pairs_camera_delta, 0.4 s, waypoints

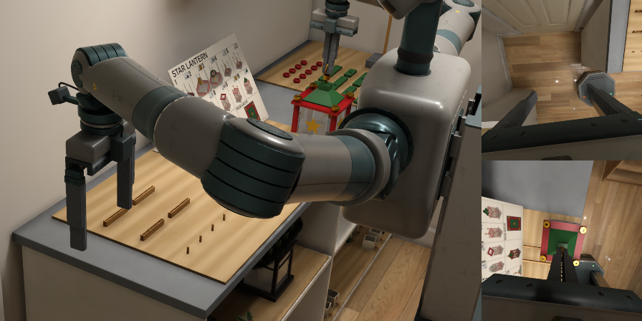R 255 -268 2255, -9 88 46, 89 28 -37, 3. L -222 96 1234, -8 88 46, 38 -40 83, 128. Base. Camera 1068, 8 -88 -47

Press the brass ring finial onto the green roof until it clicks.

R: position x=-1 y=+9 z=+4 grip=-3 | L: position x=+0 y=+0 z=+0 | base forward=+0 left=+0 turn_left=+0.0
